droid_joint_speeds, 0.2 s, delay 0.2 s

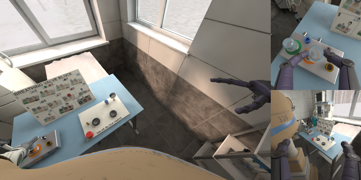R joints 21 78 -8 100 -70 66 132, 300 -305 470, -1 98 -19, 99 -2 -12, 126, tips 0 -74 146, 0 74 147. L joints -45 5 41 118 -5 -51 140, 114 616 129, 27 60 -75, 91 -41 0, 32, tips 0 25 146, 0 -24 146. Torso joints 755. Base. Camera 86 3 728, 62 4 -78, 7 -100 0

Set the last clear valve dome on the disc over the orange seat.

[-0.01, 0.00, 0.01, 0.00, 0.00, 0.00, 0.00, 0.00, 0.000, 0.000, 0.000, 0.000, 0.000, 0.000, 0.01, 0.00, 0.01, -0.03, 0.01, 0.00, -0.01, 0.86, 0.000, 0.000, 0.000, 0.000, 0.000, 0.000, 0.000, 0.000, 0.000, 0.00]
